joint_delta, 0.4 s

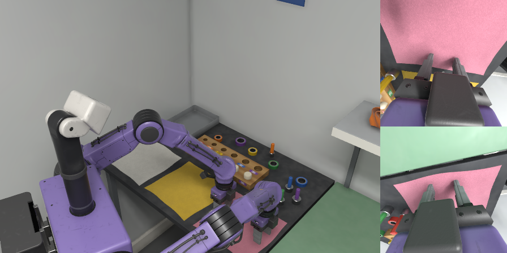R joints 106 -3 33 52 124 74 -97, 624 -68 18, 0 -1 -100, -95 -31 0, 50. L joints 125 -12 10 79 12 -53 -41, 565 109 18, 0 0 -100, -95 -31 0, 50. Torso joints 688. Base. Camera -20 -801 1159, 36 74 -57, 89 -45 -2

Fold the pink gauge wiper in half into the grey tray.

R496500500499499497502500 L496500499499498504498500
